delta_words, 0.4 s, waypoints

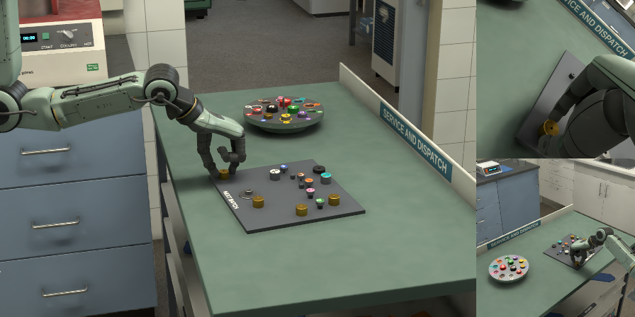R -54 727 1634, 5 100 2, 94 -5 34, 9, tips 20 35 149, 21 76 151, 8 52 89, -14 49 80. Base. Camera 1640, -1 39 92, 100 3 0

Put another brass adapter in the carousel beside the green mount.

R up 2 close 9t501513496i502487496m500500497r500500496 B500500500
